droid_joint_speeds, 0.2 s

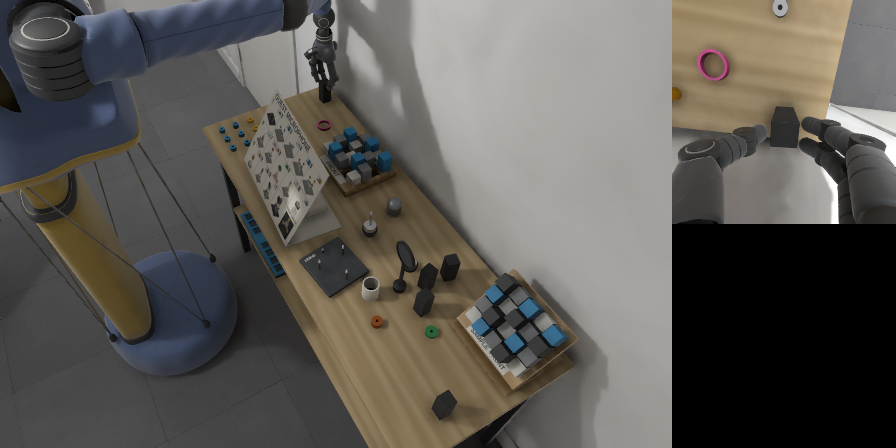R joints 83 -12 -116 50 -66 10 56, 848 241 93, 0 1 -100, -17 99 1, 42, tips 0 -33 175, 15 32 177, -15 32 177. Torso joints 892. Base. Camera 246 -1256 1296, 24 56 -79, 92 -40 0

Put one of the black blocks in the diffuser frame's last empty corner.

[-0.01, 0.00, 0.00, -0.01, 0.00, 0.00, 0.00, 0.73, 0.000, -0.043, 0.013, 0.000, 0.031, 0.008, 0.000, 0.027, 0.008, 0.000, 0.000, 0.000, 0.00]
